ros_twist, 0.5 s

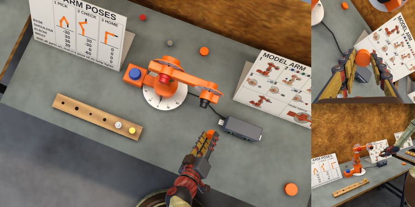R 544 97 249, 82 -17 -54, 37 -57 74, 31. Base. Camera 405 253 1417, 16 6 -99, 36 -93 0

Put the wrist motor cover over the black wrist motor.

twist: {linear: {x: 0.006, y: 0.081, z: 0.068}, angular: {x: 0.07, y: -0.67, z: 0.24}}
gripper: {position: 0.021}
cmd_vel: {linear: {x: 0.000, y: 0.000}, angular: {z: 0.000}}
